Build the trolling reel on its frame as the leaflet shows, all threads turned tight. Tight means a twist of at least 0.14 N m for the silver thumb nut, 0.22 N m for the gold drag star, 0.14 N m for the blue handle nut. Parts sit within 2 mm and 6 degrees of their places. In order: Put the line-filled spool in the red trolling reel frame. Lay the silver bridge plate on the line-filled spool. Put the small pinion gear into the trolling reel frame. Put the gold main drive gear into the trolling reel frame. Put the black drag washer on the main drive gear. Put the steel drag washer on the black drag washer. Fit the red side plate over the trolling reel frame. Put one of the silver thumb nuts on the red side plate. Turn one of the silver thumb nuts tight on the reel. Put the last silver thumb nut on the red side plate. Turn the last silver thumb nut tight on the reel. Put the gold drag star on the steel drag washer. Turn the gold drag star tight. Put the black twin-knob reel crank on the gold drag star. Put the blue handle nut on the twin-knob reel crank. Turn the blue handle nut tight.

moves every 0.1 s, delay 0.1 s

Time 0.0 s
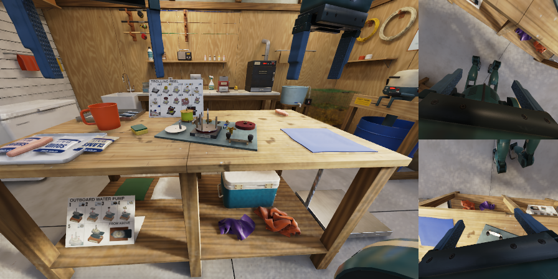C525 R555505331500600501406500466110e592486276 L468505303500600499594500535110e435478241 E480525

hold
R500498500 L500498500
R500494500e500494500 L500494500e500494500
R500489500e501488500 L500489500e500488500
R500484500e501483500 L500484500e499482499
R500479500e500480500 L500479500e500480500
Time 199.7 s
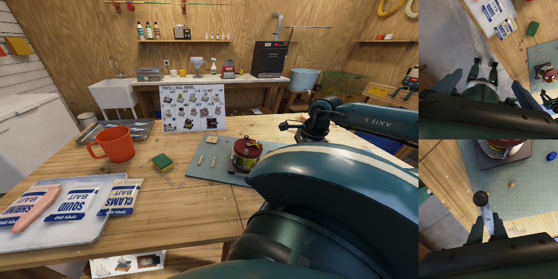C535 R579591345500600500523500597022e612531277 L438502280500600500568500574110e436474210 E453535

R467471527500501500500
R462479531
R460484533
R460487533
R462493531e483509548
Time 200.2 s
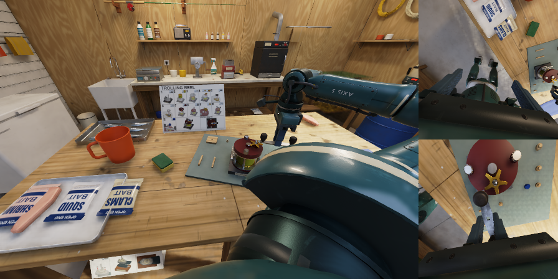C535 R560579360500600500524500597022e607530302 L438502280500600500568500574110e437474210 E453535

R466500527e483511541
R479508517e488507525
R491514507e496505509
R499510501e500503501
Re500501500
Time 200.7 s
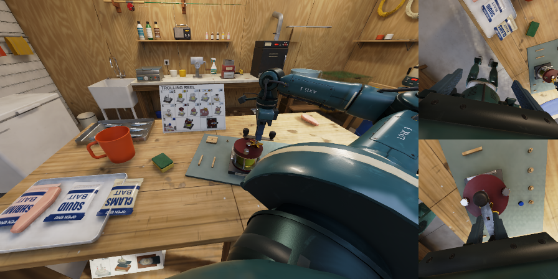C535 R550583368500600500524500597022e602534314 L438502280500600500568500574110e436474210 E453535

R500500500
R500500500
hold
R500502500
R499504500
R499505500
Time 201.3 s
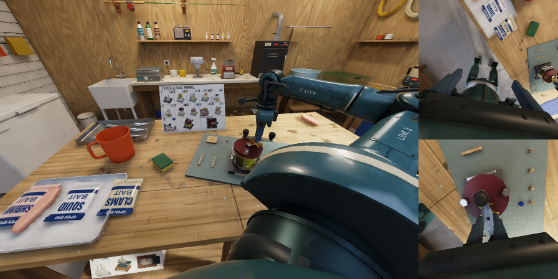C535 R550583368500600500524500597022e602534314 L438502280501600500568500574110e436474210 E453535

R500505500
R500505500
R500505500
R500505499
R501505499
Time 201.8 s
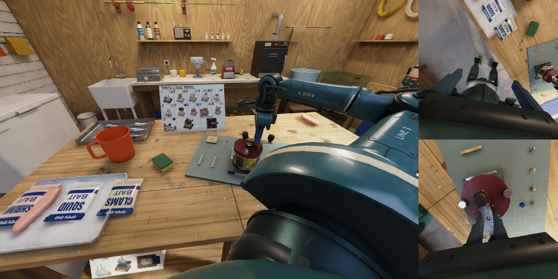C535 R550586368500600500524500597022e602534314 L438502280501600499568500574110e436474210 E453535

R501505500
R500500500
hold
hold
hold
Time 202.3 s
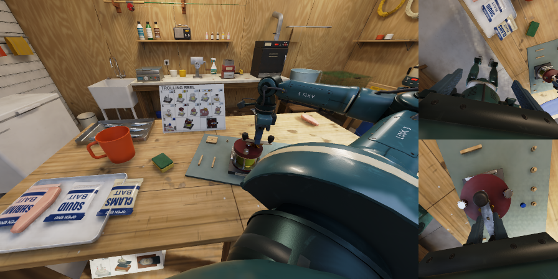C535 R550587368500600500524500597022e602534314 L438502280500600499568500574110e436474210 E453535

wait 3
R500500500
R500501500
hold
R500501501
R501501501
R501502500
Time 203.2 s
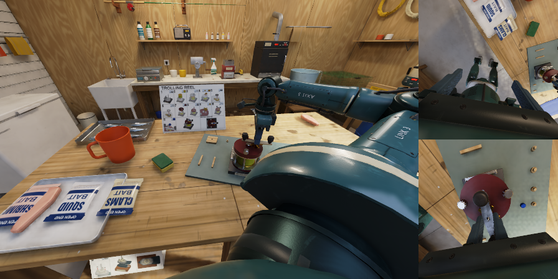C535 R550587369500600500524500597022e602534314 L438502280500600499568500574110e436474210 E453535

hold
R501501499
R501501499
hold
R500502498
hold
R499501499
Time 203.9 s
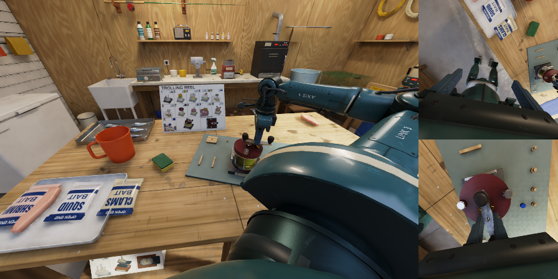C535 R550588368500600501524499597022e602534314 L438502280501600500568500574110e437474210 E453535

hold
R499501500
R499501501
R500501500
hold
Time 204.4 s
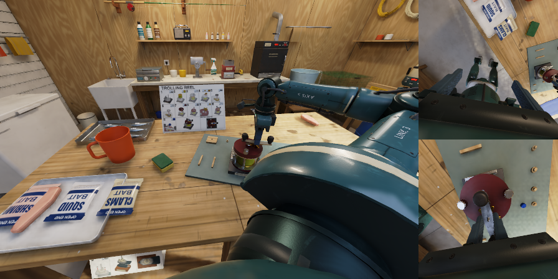C535 R549588368500600500524500597022e602534314 L438502280500600500568500574110e436474210 E453535

hold
R501501500500500500514
hold
R500501500
hold
hold
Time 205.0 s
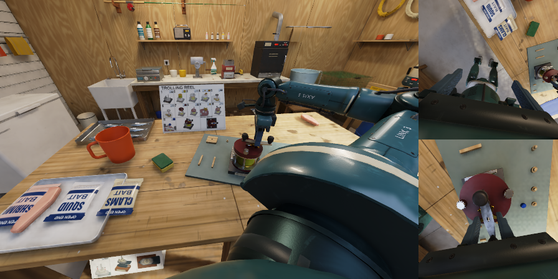C535 R550588368500600500524500597036e602534314 L438502280501600499568500574110e436474210 E453535

hold
R500490500
R501479501500499500500
R505469509500495500500
R511467518500491500500
R519481530500488500500
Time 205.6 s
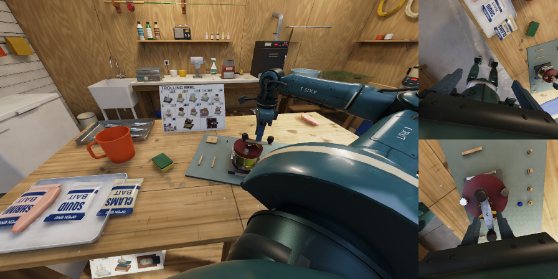C535 R551580370500600500521500598036e601534315 L438502280500600500568500574110e437474210 E453535

R525500539500487500500
R528514543500487499500
R528522542500488499500
R524531537500488500500
R520540530501487500500
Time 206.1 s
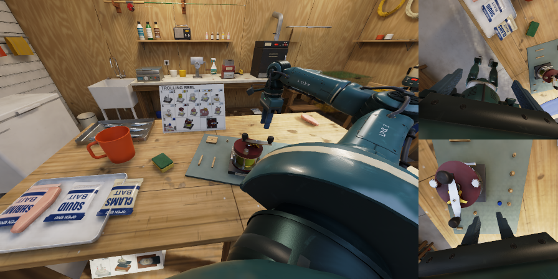C535 R564581391500600499497501600036e595537324 L438502280500600500568500574110e436474210 E453535

R514548520501487499500
R507552510501488499500
R503552503501488500500
R501547500501489500500
R501536500500493500500
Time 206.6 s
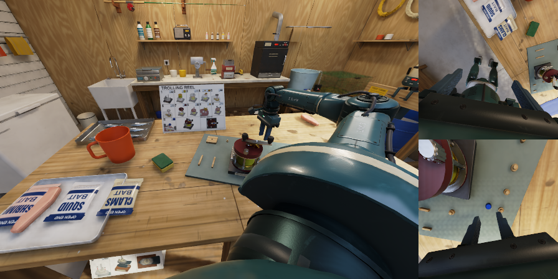C535 R569604398500600499476501597036e593539327 L438502280501600500568500574110e436474210 E453535

R500524500500497500500
R500512500
hold
hold
R500507500
